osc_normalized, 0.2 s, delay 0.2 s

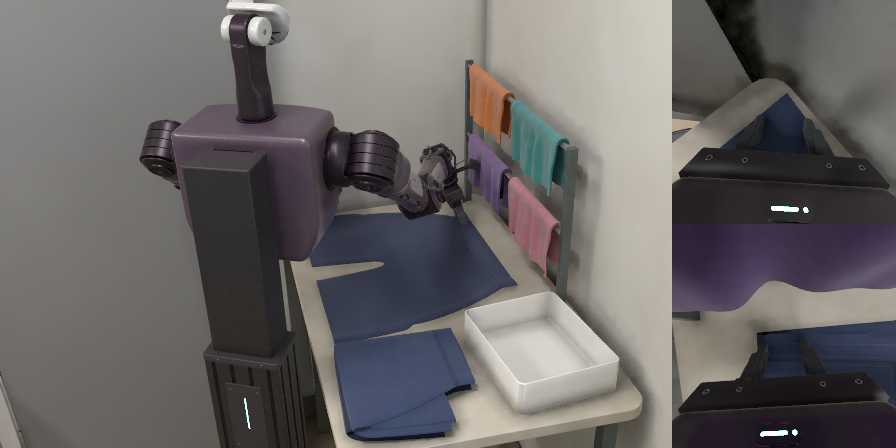R 694 -305 18, 16 -30 -94, -89 -46 0, 45. L 611 120 18, 16 50 -85, 95 -30 0, 55. Base. Camera -1279 -616 1081, 83 29 -47, 30 -95 -7

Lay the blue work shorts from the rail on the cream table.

[-0.024, -0.010, 0.001, -0.003, -0.003, -0.001, 0.21, -0.009, -0.032, -0.001, 0.000, 0.000, 0.000, 0.05, 0.000, 0.000, 0.000]
